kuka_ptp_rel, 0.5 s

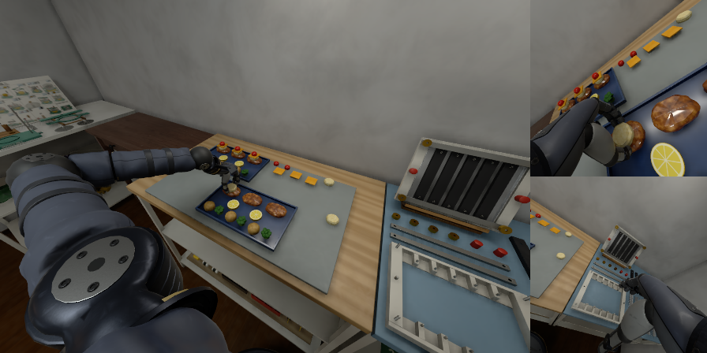R joints 130 51 -74 135 105 -102 86, 334 -153 369, 0 0 -100, 100 0 0, 96, tips 15 -12 123, 21 106 124, 4 106 125, -13 107 122, -28 104 102. L joints 88 98 -104 109 61 -43 40, 444 524 54, 0 -1 -100, -96 -26 0, 40, tips 15 -16 125, 24 -71 126, 7 -71 126, -10 -41 61, -21 -40 55. Torso joints 657. Base. Camera 115 56 560, 59 50 -63, 65 -76 0

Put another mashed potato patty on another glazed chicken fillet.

R: PTP_REL {A1 0.02, A2 0.05, A3 0.03, A4 0.02, A5 0.03, A6 -0.01, A7 -0.02}
L: PTP_REL {A1 1.72, A2 0.61, A3 0.25, A4 0.45, A5 1.65, A6 -1.48, A7 -2.14}
L: GRIP(64.7)
L: SET_thumb({thumb_x -0.2, thumb_y 10.9, thumb_z 0.1})
L: SET_index({index_x 0.1, index_y -15.5, index_z 0.1})
L: SET_middle({middle_x 0.0, middle_y -14.5, middle_z 0.3})
L: SET_ring({ring_x 0.2, ring_y 0.1, ring_z 2.4})
L: SET_little({little_x -0.5, little_y 0.5, little_z 2.1})
